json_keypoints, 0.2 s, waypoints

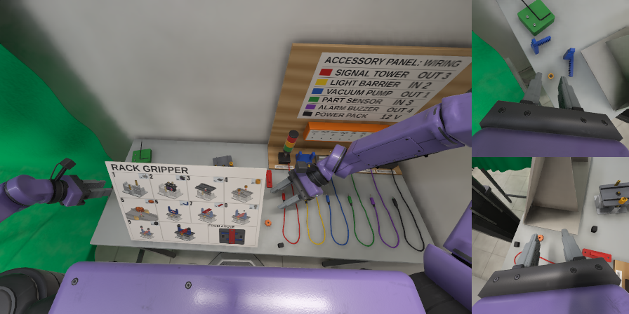R 336 -130 959, -26 68 -68, 93 36 1, 44. L 373 475 914, 43 -36 -83, -63 -77 0, 34. Base. Head 1 58. Camera 119 2 1537, 54 1 -84, 3 -100 0
{"right": {"points": [366.9, -212.2, 1041.0, 306.2, -141.7, 958.8, 366.2, -118.9, 959.1]}, "left": {"points": [321.2, 518.0, 1013.5, 355.7, 454.2, 914.2, 390.1, 496.2, 913.9]}, "base": [0.0, 0.0, 0.000], "head": [0.026, 1.004]}

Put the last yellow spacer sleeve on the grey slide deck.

{"right": {"points": [335.5, -207.8, 1003.7, 268.1, -142.9, 921.9, 325.9, -114.9, 921.7]}, "left": {"points": [321.3, 517.8, 1013.4, 355.8, 454.2, 914.0, 390.1, 496.2, 913.8]}}
